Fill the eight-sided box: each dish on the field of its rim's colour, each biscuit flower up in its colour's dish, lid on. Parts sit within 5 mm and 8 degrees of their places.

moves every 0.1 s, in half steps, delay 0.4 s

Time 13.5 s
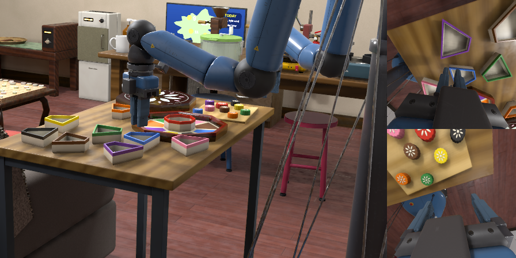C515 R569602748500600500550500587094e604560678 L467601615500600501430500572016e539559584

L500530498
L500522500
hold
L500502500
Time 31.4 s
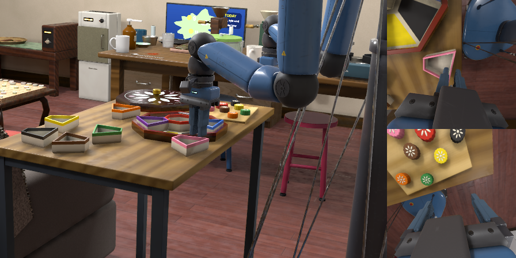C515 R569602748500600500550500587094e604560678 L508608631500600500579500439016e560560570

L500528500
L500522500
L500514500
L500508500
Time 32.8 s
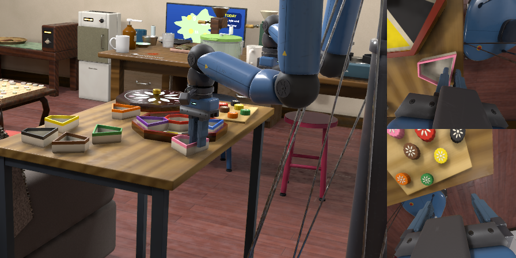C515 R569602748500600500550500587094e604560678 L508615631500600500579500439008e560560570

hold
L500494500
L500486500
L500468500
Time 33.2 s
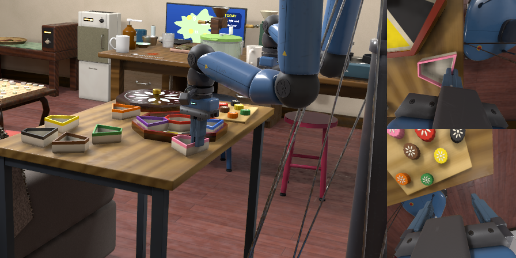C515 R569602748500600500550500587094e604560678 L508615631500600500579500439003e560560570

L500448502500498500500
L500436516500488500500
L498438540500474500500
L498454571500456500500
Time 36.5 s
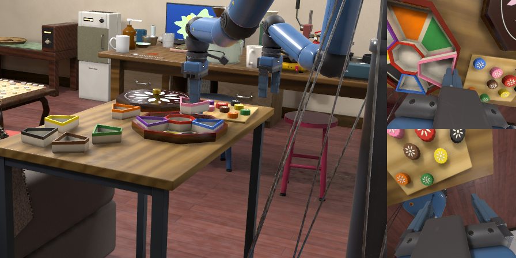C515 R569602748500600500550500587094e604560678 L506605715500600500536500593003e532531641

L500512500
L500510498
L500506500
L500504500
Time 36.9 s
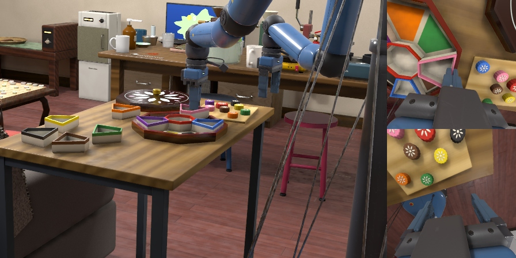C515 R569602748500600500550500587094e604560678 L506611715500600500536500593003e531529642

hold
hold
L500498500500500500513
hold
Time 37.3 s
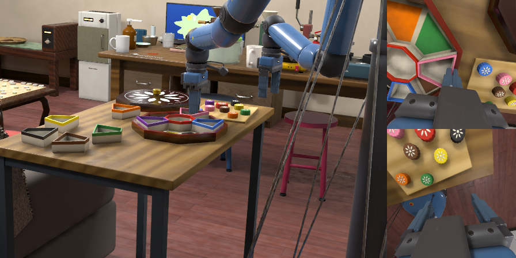C515 R569602748500600500550500587094e604560678 L506613715500600500536500593003e531528643

L500496500
L500494500
L500488500
L502482498
L500464498
L500448498
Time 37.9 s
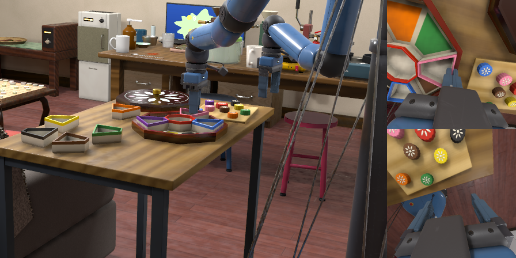C515 R569602748500600500550500587094e604560678 L506613715500600500536500593009e531528643

L500454500
L502472498
L500486500
hold
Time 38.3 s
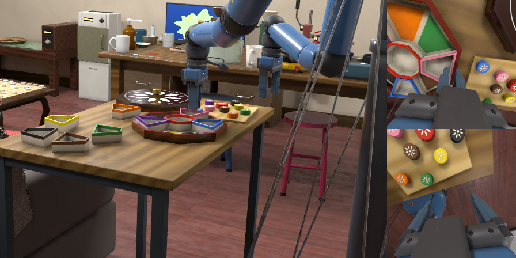C515 R569602748500600500550500587094e604560678 L506606715500600500536500593016e532532640

hold
hold
B502498499
B507491495
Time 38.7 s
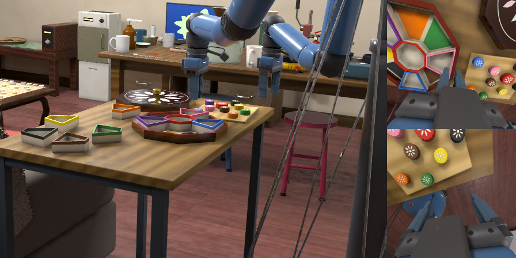C515 R569602748500600500550500587094e604560678 L506601715500600500536500593016e532532640

B514481491
L501502506 B521472486
B527465482
L501504508 B530460480
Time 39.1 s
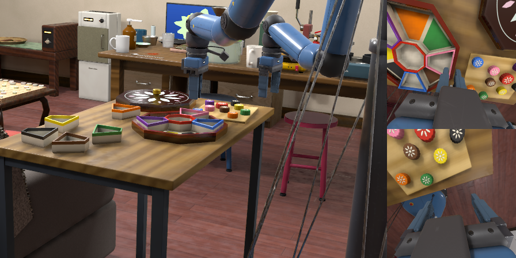C515 R570602750500600501550500587094e604560680 L506601716500600500536500593016e532532642

B532458479
B531459479
B529462480
B525467483
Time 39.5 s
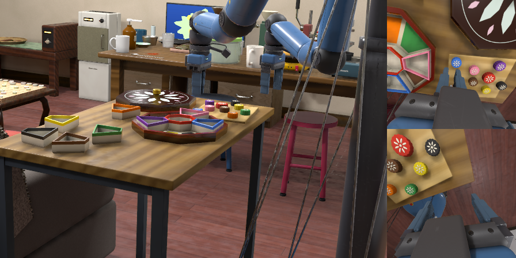C515 R575602773500600500555500583094e605560698 L510601744500600500542500591016e531532663

B520473486
B514482491
B507492495
hold
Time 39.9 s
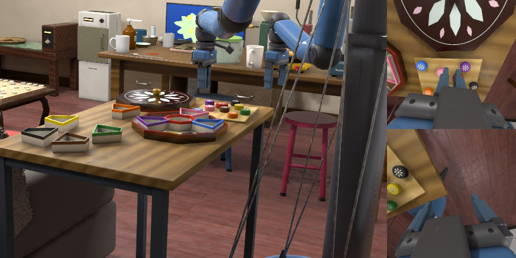C515 R581602793500600500559500580094e607560719 L515601767500600500546500589016e532532689

hold
hold
hold
hold
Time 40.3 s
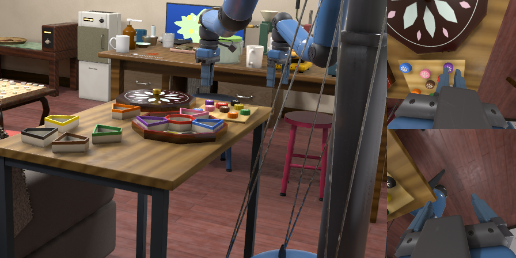C515 R584603799500600500561500579094e608560725 L517601775500600499548500588016e532532696

hold
hold
hold
hold
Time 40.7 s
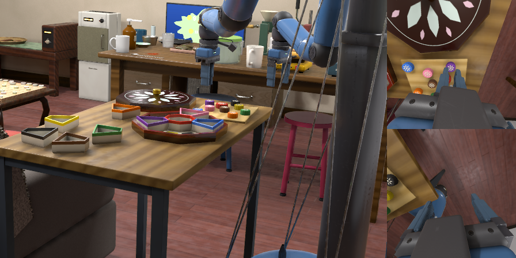C515 R584602798500600500561500579094e608560724 L517601773500600500548500588016e532532696

L493498495
L485500490500498500500
L461502476500496500500
L437502459500494500500
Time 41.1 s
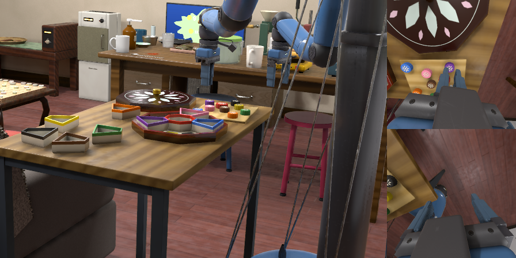C515 R584602798500600500561500579094e608560724 L517601774500600500548500588016e532532696

L417500443500492500500
L406500436500492500500
L404500434500492500500
L404500434500492500500
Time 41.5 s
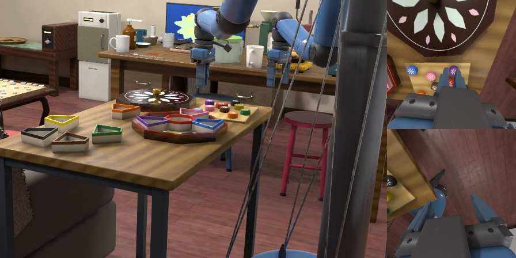C515 R584602799500600500561500579094e608560724 L508601769500600500546500589016e529536691

L402500436498490500500
L402500436498490500500
L402498434500492502500
L404498434500492502500
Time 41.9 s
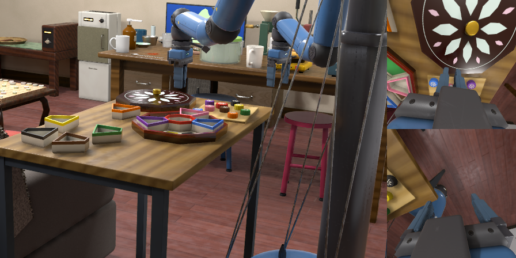C515 R584602798500600500561500579094e608560724 L487601754500600501540499592016e521542681

L406500436498490500500
L413500441498492500500
L431500455500494500500
L452504469500496502500
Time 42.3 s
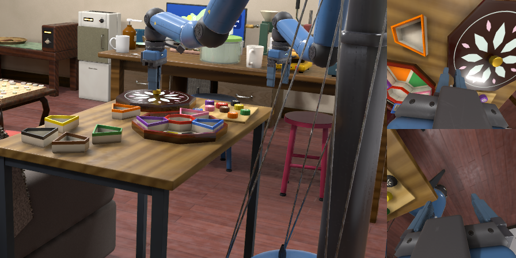C515 R584602798500600500561500579094e608560724 L463601738500600500532500595016e513543675

L476518485500498502500
L493530495
L500528498
L500520500
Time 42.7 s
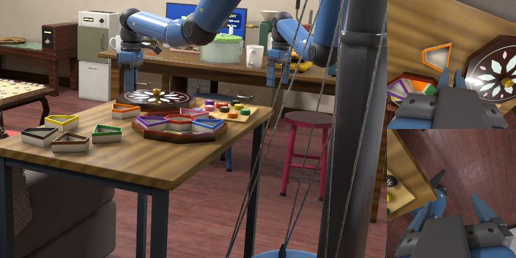C515 R584602798500600500561500579094e608560724 L450602729500600500528500596016e506541672

L500512500
hold
hold
hold
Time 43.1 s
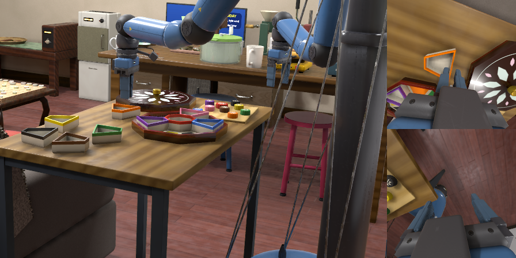C515 R584602799500600500561500579094e608560724 L449607729500600500528500596016e505540672

hold
L500508500
L500516500
L500524500500498500500
L500528502
L500524502
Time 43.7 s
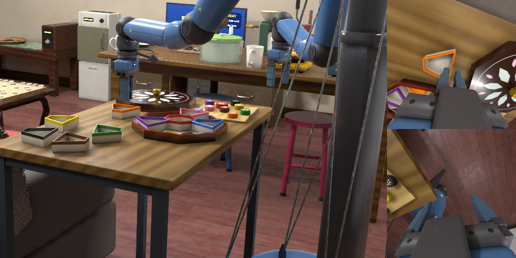C515 R584602798500600500561500579094e608560724 L449609729500600500528500596016e505540672

L500514500
L500506498
hold
hold
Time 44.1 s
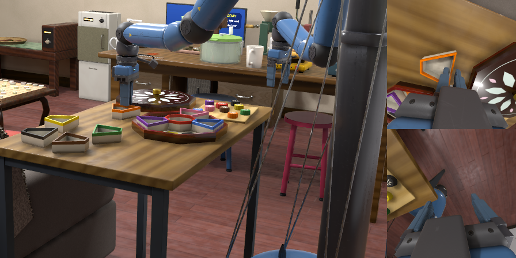C515 R584602798500600500561500579094e608560724 L449614729500600500527500596016e504539673

hold
L500500500500500500493
hold
hold
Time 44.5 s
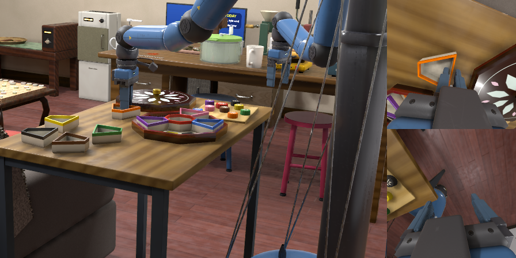C515 R584602798500600500561500579094e608560724 L449615729500600500527500596016e504539673

hold
L502500500500500500497
hold
L500500500500500500497
hold
L500494500
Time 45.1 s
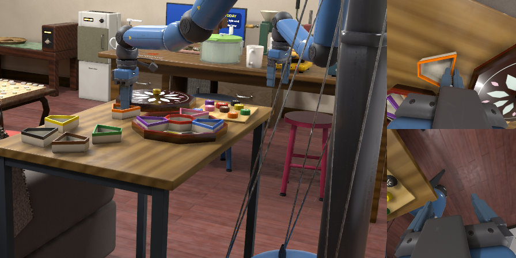C515 R584602798500600500561500579094e608560724 L449615729500600500527500596004e504539673

L500486500
L500468498
L502446496498496500500
L507434487498482500500
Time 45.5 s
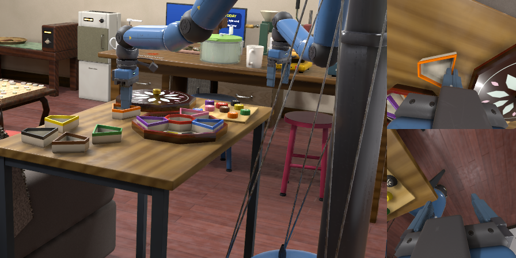C515 R584602799500600500561500579094e608560724 L450615729500600500528500596003e504539673

L517438474500462500500
L525456455500442500500
L532476442500424498500
L535492436500414498500
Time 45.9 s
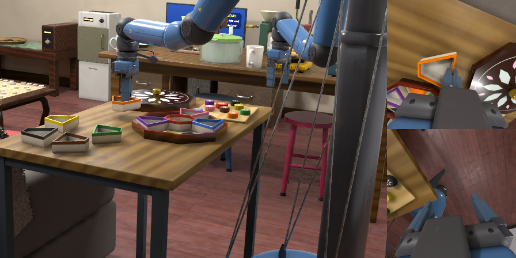C515 R584602799500600500561500579094e608560724 L450605728500600500522500598003e506542671

L537498434498410500500
L537500434498410500500
L535500436500410500500
L532500442500420500500
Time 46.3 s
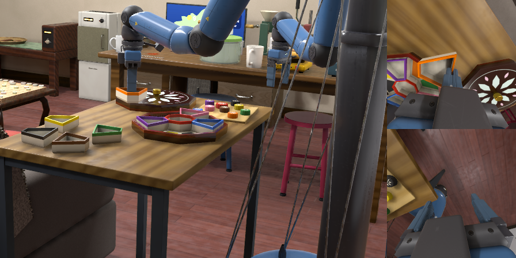C515 R584602798500600500561500579094e608560724 L457598716500600500468500595003e514550661

L527500451498434498500
L519500468498454498500
L508498485500478500500
L503504494500492500500
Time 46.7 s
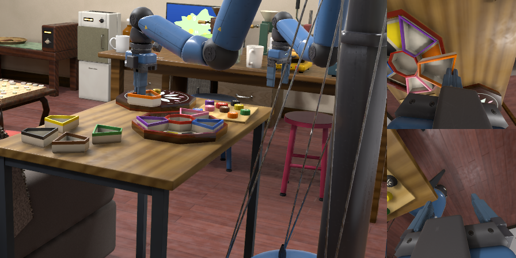C515 R584602799500600500561500579094e608560724 L464598702500600500417500556003e523556650

L500510498
L500514500
L500512500
L500508500
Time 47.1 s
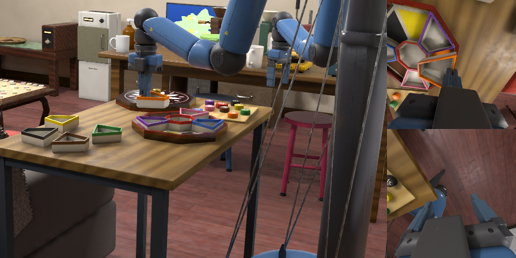C515 R584602798500600500561500579094e608560724 L467599697500600500407500536003e526557647

hold
L502500500
hold
hold
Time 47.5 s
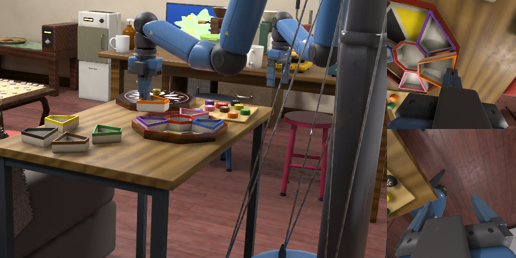C515 R584602798500600500561500579094e608560724 L467602697500600500407500536003e527557647

L500504500
L500512500
L500518500
L500522500
L502524500
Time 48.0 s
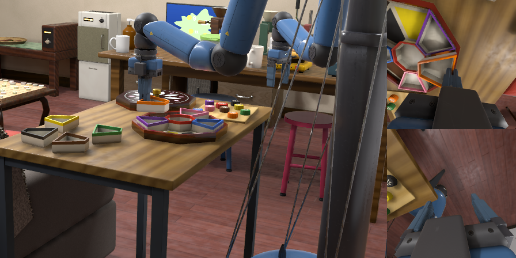C515 R584602798500600500561500579094e608560724 L467602698500600500407500536003e527557647

L502526498
L500522498
L500518498
L500514500
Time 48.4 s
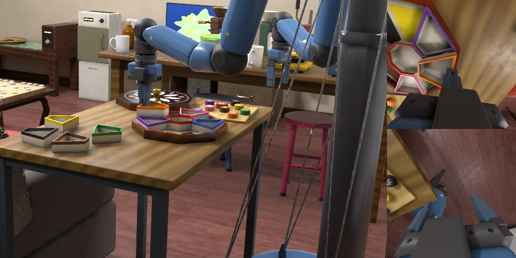C515 R584602799500600500561500579094e608560724 L467607698500600500407500536003e527557646

L500510500
L500506500
hold
L500500500
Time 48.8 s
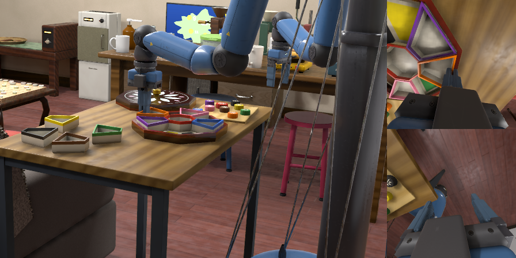C515 R584602798500600500561500579094e608560724 L467612697500600500407500536003e528558646

hold
hold
hold
L502498500500500500513
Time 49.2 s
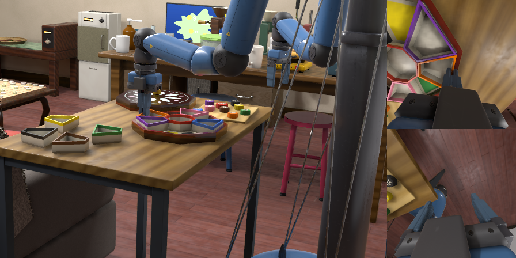C515 R584602798500600500561500579094e608560724 L467613697500600500407500536003e528558646

L502496500
hold
L500494500
L500490500
L500482498
L498462496
L491446491
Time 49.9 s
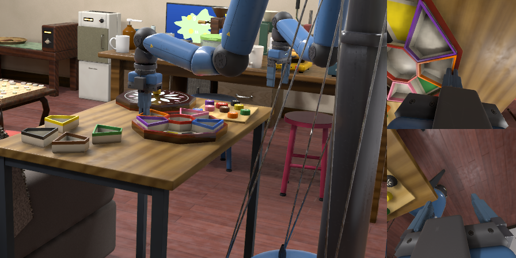C515 R584602798500600500561500579094e608560724 L467613697500600500407500536014e528558646

L473454473500498500500
L452472451500496500500
L432488431500494500500
L419496418500492500500
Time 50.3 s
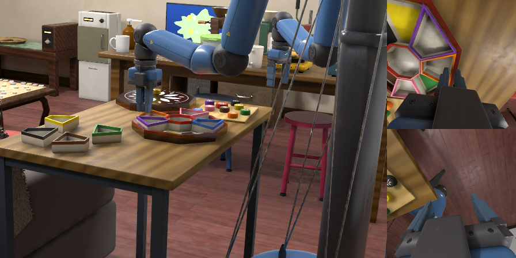C515 R584602799500600500561500579094e608560724 L466606697500600500407500536016e527557646

L412500411500492500500
L412500409498492500500
L412500409498490500500
L412500411500490502500
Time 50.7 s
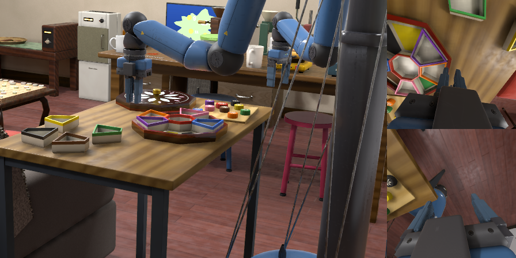C515 R584602799500600500561500579094e608560724 L455601685500600500405500532016e521556644

L412500411500492502500
L412498411498492502500
L414498413498492500500
L419500418500492500500
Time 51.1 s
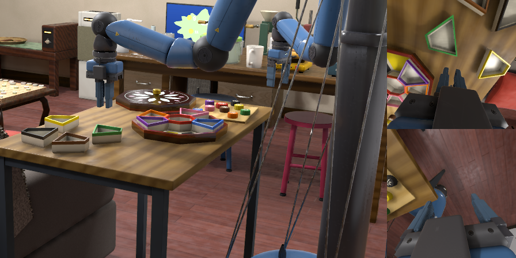C515 R584602799500600500561500579094e608560724 L435601665501600500403501525016e509552641

L437500437500494502500
L457502456498496502500
L478516478
L491530495
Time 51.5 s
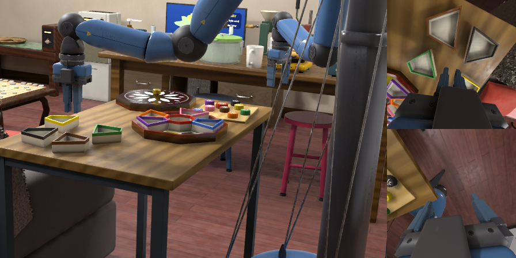C515 R584602798500600500561500579094e608560724 L416601646501600500402501519016e493544636

L500530500
L500520500
L500512500
hold
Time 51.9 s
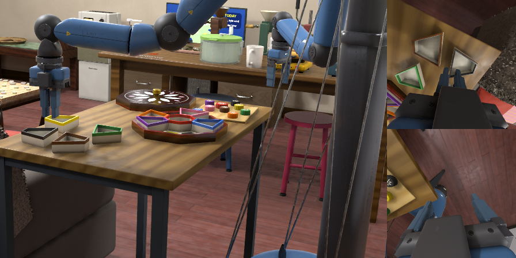C515 R584602798500600500561500579094e608560724 L408604637501600500401501517016e487540634

hold
hold
hold
L500506500
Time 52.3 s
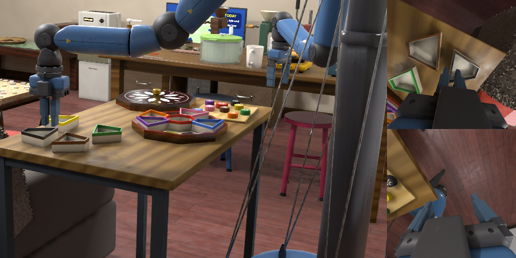C515 R584602798500600500561500579094e608560724 L408608637500600500401500517016e487540634

L500516500
L500526500
L500530500
L500524500
L500514500
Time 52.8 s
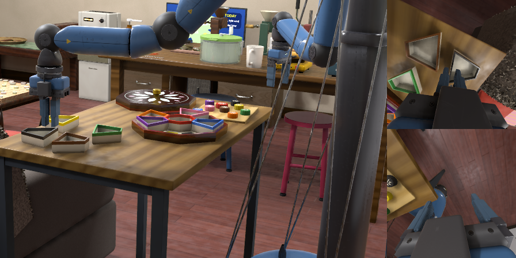C515 R584602798500600500561500579094e608560724 L408609637500600500401500517016e487540634

L500506500
hold
hold
L502498500500500500493
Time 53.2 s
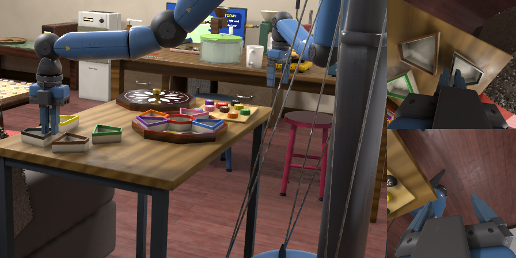C515 R584602798500600500561500579094e608560724 L408615637500600500401500517016e486538634

L502500500
L500500500
hold
L500498500500500500497
hold
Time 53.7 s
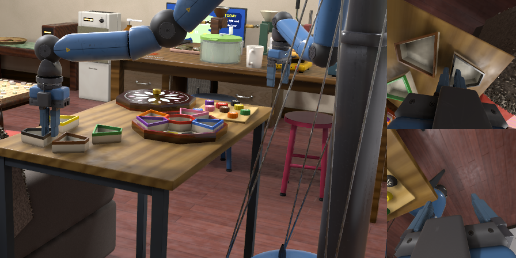C515 R584602798500600500561500579094e608560724 L408615637500600500401500517016e486539634

L500498500500500500497
L500490500
L500478500
L504458502
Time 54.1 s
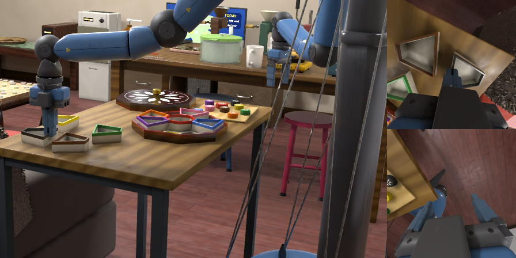C515 R584602798500600500561500579094e608560724 L408615637500600500401500517004e486539634

L514440502500504500500
L539436508500510500500
L566444515500518500500
L595466522500526500500
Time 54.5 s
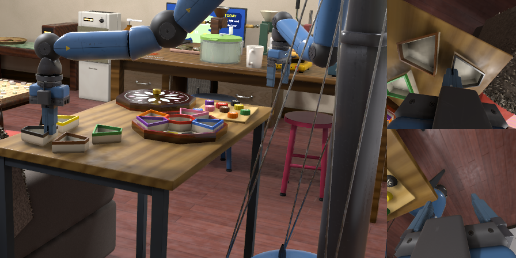C515 R584602798500600500561500579094e608560724 L408612637500600500401500517003e487540634

L615484524500532500500
L626496526500536498500
L626500526500536498500
L626502526500536498500
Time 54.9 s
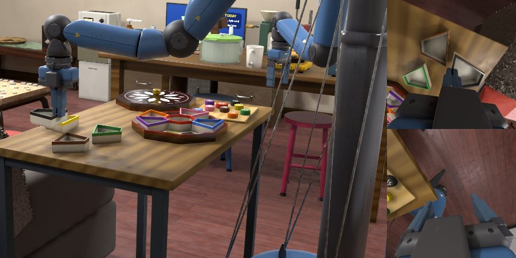C515 R584602798500600500561500579094e608560724 L418599640499600500404499527003e501549635

L624502527502536498500
L624502527502534498500
L626502526500534500500
L626502528500536500500
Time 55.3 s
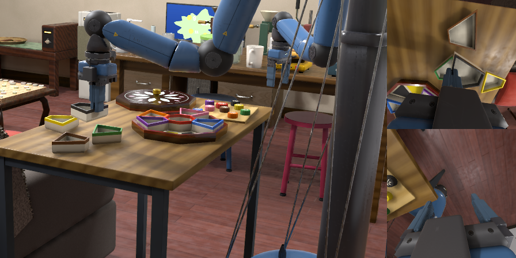C515 R584602798500600500561500579094e608560724 L445598646499600500414500551003e526558634

L626500528500536498500
L624500527500536498500
L619502525502534500500
L601502521502528500500
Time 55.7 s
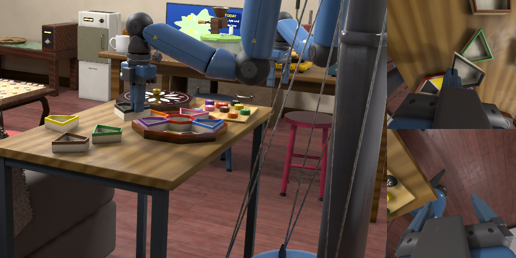C515 R584602799500600500561500579094e608560724 L472598651499600500430500572003e550560630

L578500516502522498500
L547502509500514498500
L519504506
L504508504
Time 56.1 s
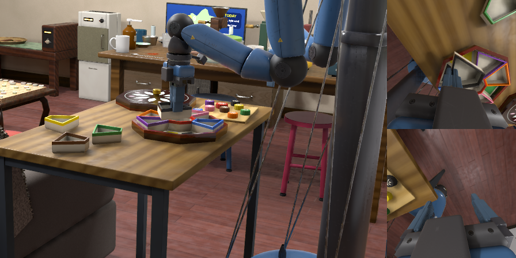C515 R584602798500600500561500579094e608560724 L501598658499600500453500588003e568556617

L502514502
L502514500
L500510500
L500506500
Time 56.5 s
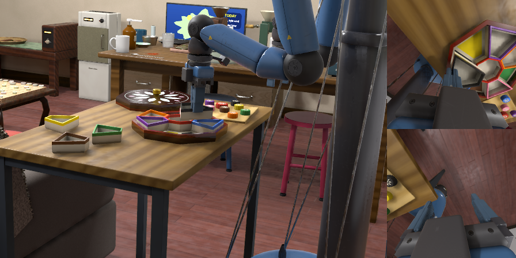C515 R584602798500600500561500579094e608560724 L507599659500600500459500591003e570555613

hold
hold
hold
L500504498502502500500
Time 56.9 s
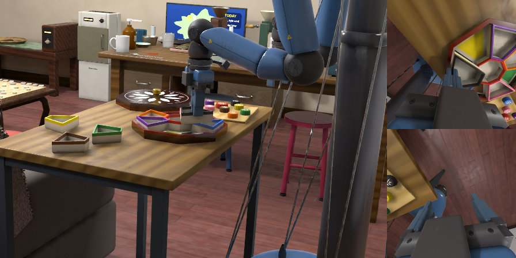C515 R584602798500600500561500579094e608560724 L507602659500600500458500591003e571555612

L498512498
L500518500
L500520500
L500524500
